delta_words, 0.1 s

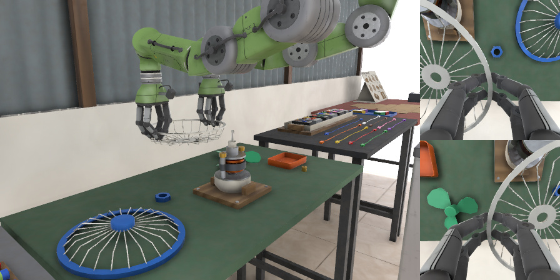R 4 200 1107, 1 100 -1, -66 0 -75, 1, tips 18 -6 147, 18 11 147, -18 9 147, -18 -7 146. L -164 203 921, 1 100 -1, -67 0 -74, 0, tips 18 5 145, 18 -5 145, -18 -12 146, -18 3 145. Base. Camera 1143, 0 23 97, 100 1 0

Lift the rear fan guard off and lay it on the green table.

R left 13 down 51 away 10 tipaway 1 tipleft 1 close 1t500507497i500489496m500489495r500507497 L left 14 down 50 away 9 tipleft 1t500497499i500506497m500509497r500495498
